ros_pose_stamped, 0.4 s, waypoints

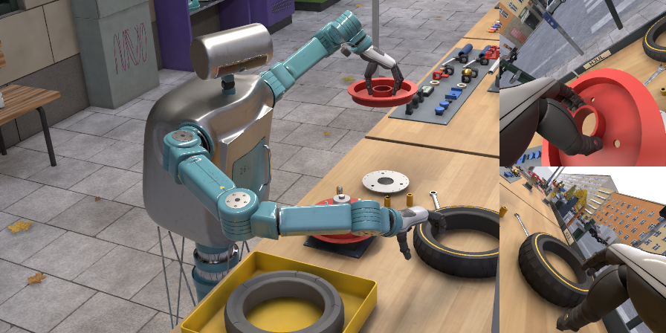R 702 -161 103, 24 36 -90, 51 75 43, 85, tips 15 -3 125, 21 96 125, 4 97 126. L 441 323 283, 0 0 -100, -94 -34 0, 50, tips 15 -13 124, 21 -78 125, 4 -79 126. Base. Camera 1063 -1564 1020, -45 78 -44, 88 47 -8
right_pose: {position: {x: 0.7018, y: -0.1612, z: 0.1028}, orientation: {x: 0.286, y: 0.933, z: 0.210, w: 0.062}}
right_gripper: {position: 0.0848}
right_thumb: {thumb_x: 0.0151, thumb_y: -0.0031, thumb_z: 0.1245}
right_index: {index_x: 0.0210, index_y: 0.0965, index_z: 0.1254}
right_middle: {middle_x: 0.0037, middle_y: 0.0969, middle_z: 0.1255}
left_pose: {position: {x: 0.4410, y: 0.3232, z: 0.2826}, orientation: {x: 0.819, y: -0.573, z: -0.001, w: 0.001}}
left_gripper: {position: 0.0504}
left_thumb: {thumb_x: 0.0149, thumb_y: -0.0132, thumb_z: 0.1244}
left_index: {index_x: 0.0209, index_y: -0.0783, index_z: 0.1251}
left_middle: {middle_x: 0.0043, middle_y: -0.0788, middle_z: 0.1256}
base: {forward: 0.0000, left: 0.0000, turn_left: 0.000}

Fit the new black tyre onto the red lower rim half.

right_pose: {position: {x: 0.7129, y: -0.0987, z: 0.1016}, orientation: {x: 0.286, y: 0.933, z: 0.209, w: 0.062}}
right_thumb: {thumb_x: 0.0151, thumb_y: -0.0031, thumb_z: 0.1246}
right_index: {index_x: 0.0209, index_y: 0.0966, index_z: 0.1254}
right_middle: {middle_x: 0.0038, middle_y: 0.0971, middle_z: 0.1255}
left_pose: {position: {x: 0.4406, y: 0.3228, z: 0.2844}, orientation: {x: 0.819, y: -0.573, z: -0.001, w: 0.001}}
left_gripper: {position: 0.0356}
left_thumb: {thumb_x: 0.0172, thumb_y: -0.0432, thumb_z: 0.1183}
left_index: {index_x: 0.0199, index_y: -0.0593, index_z: 0.1212}
left_middle: {middle_x: 0.0047, middle_y: -0.0677, middle_z: 0.1231}
base: {forward: -0.0001, left: 0.0000, turn_left: 0.000}
